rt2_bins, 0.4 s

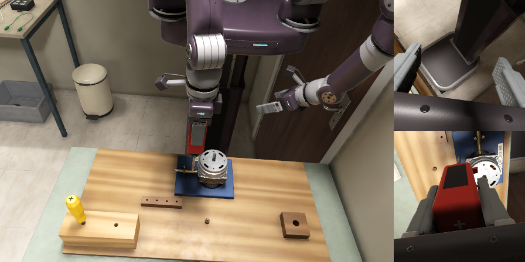R 407 -95 297, 2 -1 -100, -100 -2 -2, 46. L 162 153 199, -50 -50 -71, -71 70 1, 94. Base. Camera 867 -122 800, -68 4 -73, -2 100 7

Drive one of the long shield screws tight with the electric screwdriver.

0 116 144 112 126 127 128 157 128 128 128 128 128 128 0 128 128 128
